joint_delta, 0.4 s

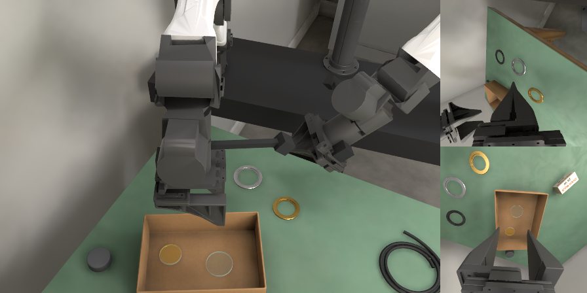R joints 14 44 50 80 91 87, 509 -140 151, 10 2 -99, 95 31 10, 56. L joints 46 13 128 -5 75 75, 296 -69 94, 28 -66 -70, -27 64 -72, 0. Camera 874 -27 718, -64 -20 -74, -30 95 0

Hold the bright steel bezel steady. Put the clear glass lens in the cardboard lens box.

done
